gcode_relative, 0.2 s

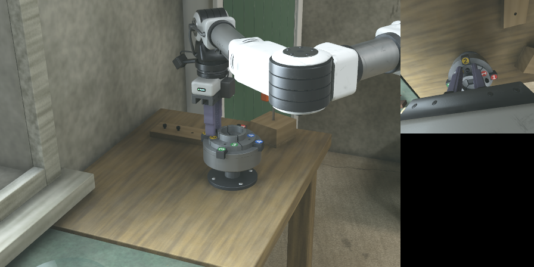R 650 -127 116, 0 0 -100, -43 -90 0, 22. Base. Camera 695 1112 687, -1 -90 -43, -100 3 -3

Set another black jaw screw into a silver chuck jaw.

G91 G1 X0.0 Y-0.1 Z9.7
